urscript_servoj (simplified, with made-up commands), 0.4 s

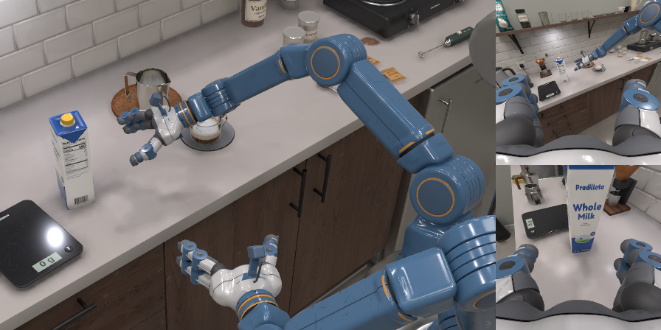R joints 35 47 2 76 84 36 -39, 674 -415 1065, 87 29 -40, 32 -95 -1, 105, tips 0 -64 116, 15 63 117, -15 63 117. L joints 3 7 -14 124 78 72 -50, 429 112 1287, 36 -93 -7, -93 -36 -8, 115, tips 0 72 116, 15 -71 117, -15 -71 117. Torso joints 260. Camera 396 1005 2240, 1 -76 -65, -100 -5 4
right: servoj([0.6040, 0.8154, 0.0360, 1.3281, 1.4692, 0.6230, -0.6747])
right: rq_move(21)
right: set_thumb([0.000, -0.064, 0.116])
right: set_index([0.015, 0.063, 0.117])
right: set_middle([-0.015, 0.063, 0.117])
left: servoj([0.0539, 0.1297, -0.2464, 2.1636, 1.3563, 1.2577, -0.8804])
left: rq_move(0)
left: set_thumb([0.000, 0.072, 0.116])
left: set_index([0.015, -0.071, 0.117])
left: set_middle([-0.015, -0.071, 0.117])
set_torso([0.260])

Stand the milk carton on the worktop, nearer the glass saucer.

right: servoj([0.5462, 0.9743, 0.0331, 1.1209, 1.4584, 0.5616, -0.6171])
right: set_thumb([0.000, -0.065, 0.116])
left: servoj([0.0543, 0.1298, -0.2466, 2.1633, 1.3555, 1.2592, -0.8802])
